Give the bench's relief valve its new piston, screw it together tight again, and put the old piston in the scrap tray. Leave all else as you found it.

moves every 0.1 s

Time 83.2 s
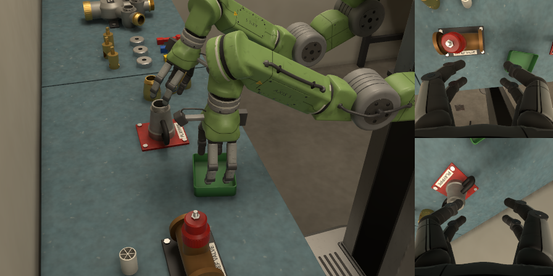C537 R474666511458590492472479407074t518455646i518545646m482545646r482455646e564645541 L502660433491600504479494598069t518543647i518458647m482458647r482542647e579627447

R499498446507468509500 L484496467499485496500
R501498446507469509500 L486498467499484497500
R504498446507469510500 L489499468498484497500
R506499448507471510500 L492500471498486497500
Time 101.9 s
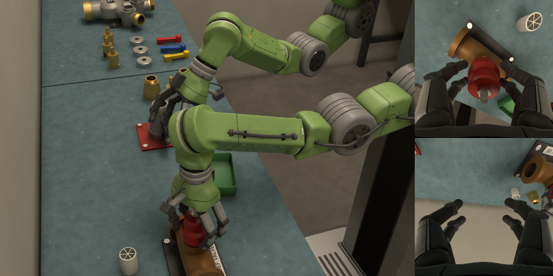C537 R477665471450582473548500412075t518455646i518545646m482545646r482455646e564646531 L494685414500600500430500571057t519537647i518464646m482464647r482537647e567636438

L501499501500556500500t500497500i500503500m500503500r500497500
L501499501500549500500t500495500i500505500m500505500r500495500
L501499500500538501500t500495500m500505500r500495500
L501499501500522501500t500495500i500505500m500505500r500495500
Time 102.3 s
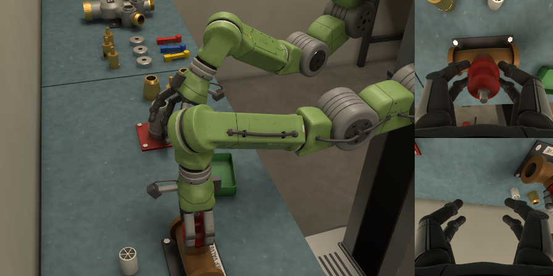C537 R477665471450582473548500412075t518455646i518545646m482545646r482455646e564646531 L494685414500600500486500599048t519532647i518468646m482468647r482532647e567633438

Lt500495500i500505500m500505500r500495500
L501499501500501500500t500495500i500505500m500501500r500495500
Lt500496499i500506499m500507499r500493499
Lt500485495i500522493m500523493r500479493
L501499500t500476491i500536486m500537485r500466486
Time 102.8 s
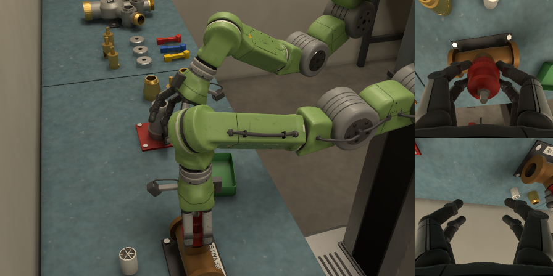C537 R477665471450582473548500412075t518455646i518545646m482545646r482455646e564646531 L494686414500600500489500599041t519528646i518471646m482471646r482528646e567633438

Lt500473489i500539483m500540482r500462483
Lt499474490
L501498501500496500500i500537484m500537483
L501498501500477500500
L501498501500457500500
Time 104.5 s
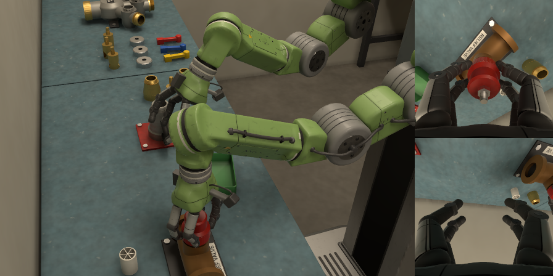C537 R477665471450582473548500412075t518455646i518545646m482545646r482455646e564646531 L494685414500600500455500411039t519527646i518472646m482472646r482528646e566642438

L501496501500442500500
L501496501500442500500
L501496501500442500500
L501496501500442500500
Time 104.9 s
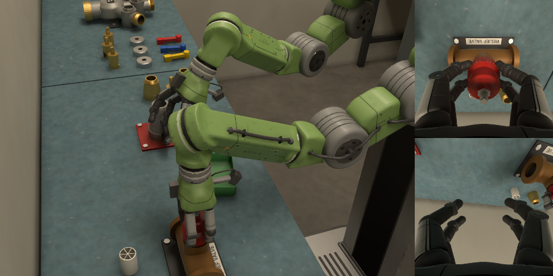C537 R477665471450582473548500412075t518455646i518545646m482545646r482455646e564646531 L494685414500600499534499406039t519527646i518472646m482472646r482528646e565644438

L501496501501441500500
L501496501501442500500
L501496501500442500500
L501496501499442500500
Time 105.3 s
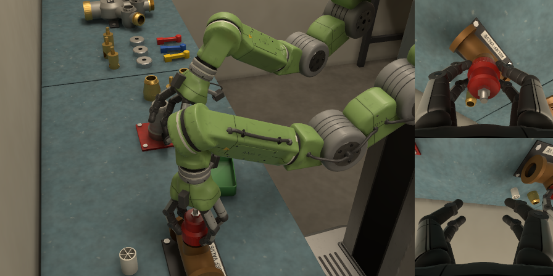C537 R477665471450582473548500412075t518455646i518545646m482545646r482455646e564646531 L494685414501600500592499461039t519527646i518472646m482472646r482528646e564645437

L501496501500442501500
L501496501500442501500
L501495501500442500500
L501495501500442500500
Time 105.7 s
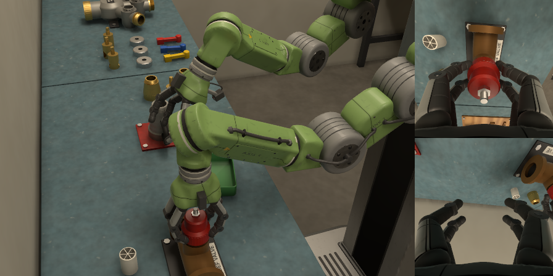C537 R477665471450582473548500412075t518455646i518545646m482545646r482455646e564646531 L494685414501600500591499541039t519527646i518472646m482472646r482528646e564647437

L501495501500442500500
L501495501499445500500
L501495501499464500500
hold
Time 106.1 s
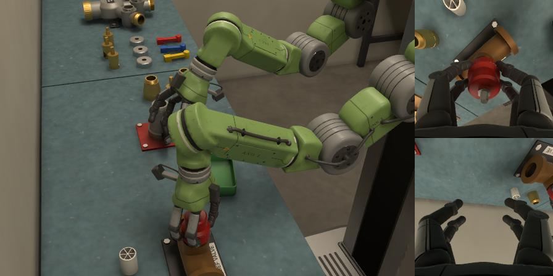C537 R477665471450582473548500412075t518455646i518545646m482545646r482455646e564646531 L494685414501600500543499590039t519527646i518472646m482472646r482528646e564647437

hold
hold
L501497501500501501500t499487496i501520494m501520494r501480494
L501499501500502501500t499500500i500501500m500501500r500499500
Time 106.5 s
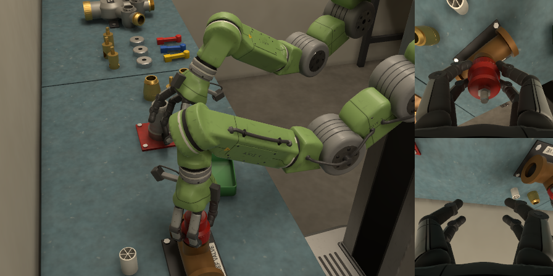C537 R477665471450582473548500412075t518455646i518545646m482545646r482455646e564646531 L494685414500600501541499591040t519527646i518472646m482472646r482528646e564647437

L501499501499502500500t500501500i500499500m500499500r500501500
L501499501499503500500t500501500i500499500m500499500r500501500
L501500501500512500500t500501500i500499500m500499500r500501500
L502500501500524500500t500502500i500498500m500498500r500501500
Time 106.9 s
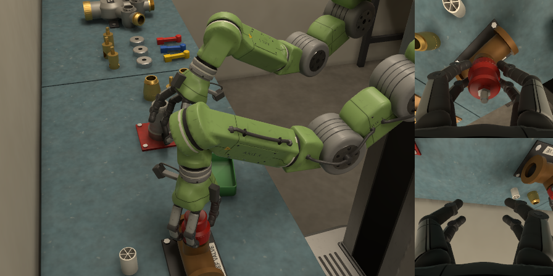C537 R477665471450582473548500412075t518455646i518545646m482545646r482455646e564646531 L494685414499600500548500588045t519530646i518470646m482469647r482532647e564647437

L502500501500538499500t500506500i500493500m500494500r500505500
L502499501500550500500t499506500i500494500m500494500r500506500
L502499501500556500500t499504500i500496500m500496500r500504500
L502499501500558500500
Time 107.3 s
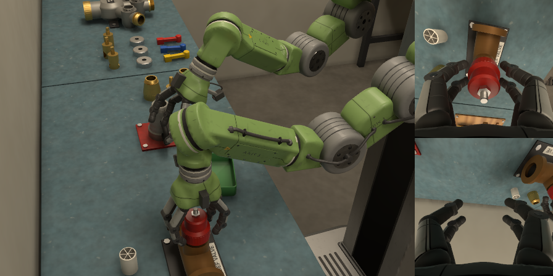C537 R477665471450582473548500412075t518455646i518545646m482545646r482455646e564646531 L494685414500600500595500532056t518536646i518464646m482464647r482537647e564647437

L501500501500557500500
L501499501500557500500
L501499500500557500500
L501499500500557500500
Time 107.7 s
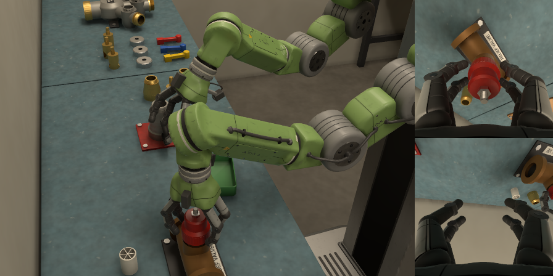C537 R477665471450582473548500412075t518455646i518545646m482545646r482455646e564646531 L494685414500600500588500453057t518536646i518464646m482464647r482537647e564645437

L501499501500557500500
L502499501500557500500
L501498501500558501500
L501499501500558500500
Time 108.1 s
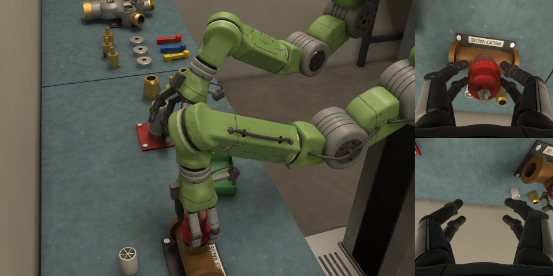C537 R477665471450582473548500412075t518455646i518545646m482545646r482455646e564646531 L494685414500600500526500404057t518536646i518464646m482464647r482537647e565644438

L501499500500557500500
L501499501500557500500
L501499500500557501500
L501499501500557501500
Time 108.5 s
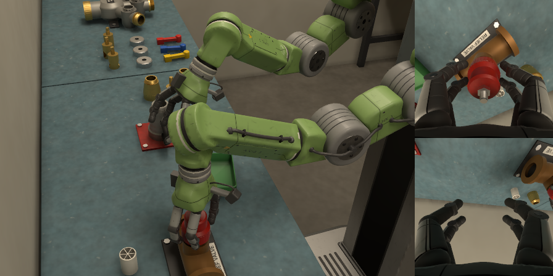C537 R477665471450582473548500412075t518455646i518545646m482545646r482455646e564646531 L494685414500600500449500414057t518536646i518464646m482464647r482537647e565642438

L502499501500558500500
L502498501500558500500
L501499501500557500500
L501499500500557501500
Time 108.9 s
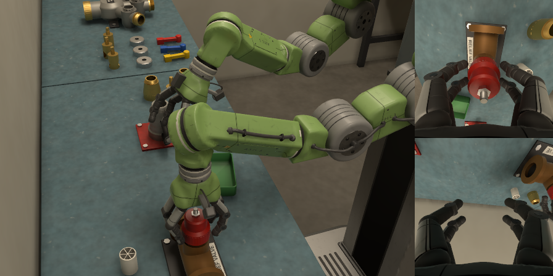C537 R477665471450582473548500412075t518455646i518545646m482545646r482455646e564646531 L494685414500600500402500478057t518536646i518464646m482464647r482537647e566639438

L501499501500557501500
L501499500500557501500
L501499501500558500500
L502499500499557500500
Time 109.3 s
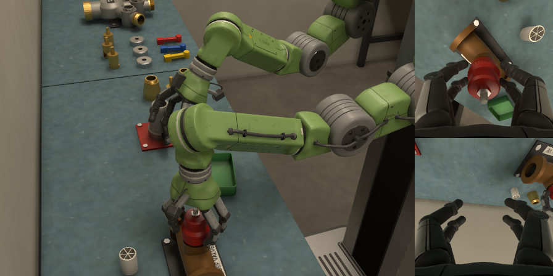C537 R477665471450582473548500412075t518455646i518545646m482545646r482455646e564646531 L494685414500600500417500556057t518536646i518464646m482464647r482537647e566636438

L501499501500557501500
L501499501500556500500t500498500i500503500m500503500r500497500
L501499501500549500500t500495500i500505500m500505500r500495500
L501499501500538500500r500495500
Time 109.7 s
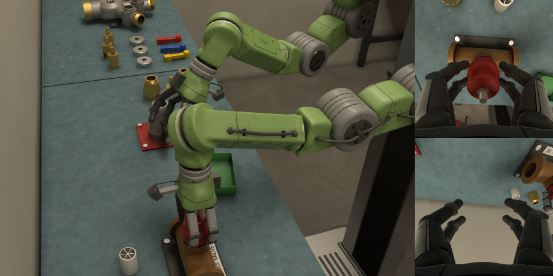C537 R477665471450582473548500412075t518455646i518545646m482545646r482455646e564646531 L494685414500600500476500597050t518533646i518467646m482467647r482534647e567633438

L501499500500522500500t500496500i500505500m500505500r500495500
L501499500t500496500i500505500m500505500r500495500
Lt500496500i500500501m500505500r500495500
L501499501500500501500i500506499m500506499r500493499
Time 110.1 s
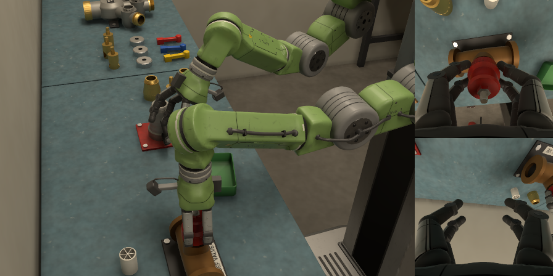C537 R477665471450582473548500412075t518455646i518545646m482545646r482455646e564646531 L494685414500600500489500599046t518530647i518468647m482470647r482530647e567632438

Lt500486496i500522493m500521493r500478493
Lt500476492i500536486m500535486r500465486
Lt500473490i500539483m500539483r500462483
hold
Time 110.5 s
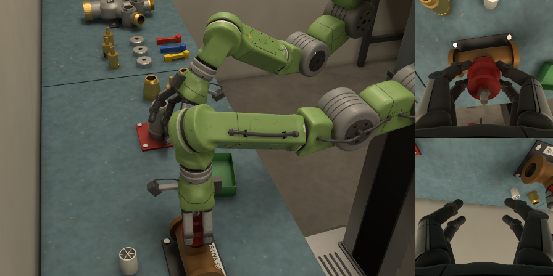C537 R477665471450582473548500412075t518455646i518545646m482545646r482455646e564646531 L494685414500600500489500599040t519528646i518472646m482473646r482527646e567633438

L501498501500496500500m500537484
L501498501500477500500
L501497501500456500500
L501497501499445500500
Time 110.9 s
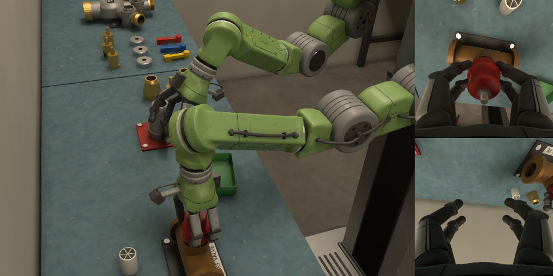C537 R477665471450582473548500412075t518455646i518545646m482545646r482455646e564646531 L494685414500600501451499587040t519527646i518472646m482473646r482527646e567634438

L501497501499442500500
L501497501500442500500
L501497501500442500500
L501497501500441499500
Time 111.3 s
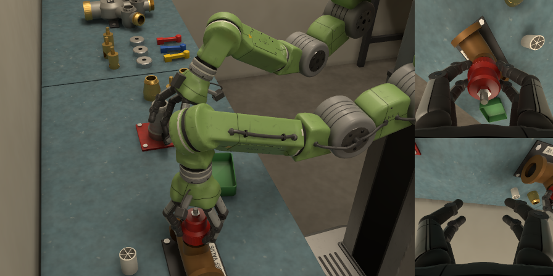C537 R477665471450582473548500412075t518455646i518545646m482545646r482455646e564646531 L494685414500600500403500524040t519528646i518472646m482473646r482527646e567637438

L501497501500442499500
L501497501500442500500
L501497501499442500500
L501496501500441499500
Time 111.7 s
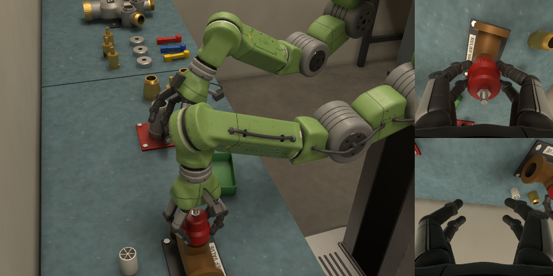C537 R477665471450582473548500412075t518455646i518545646m482545646r482455646e564646531 L494685414500600500417499444040t519528646i518472646m482473646r482527646e566640438

L501496501500442499500
L501496501500442500500
L501496501500442500500
L501496501500442500500
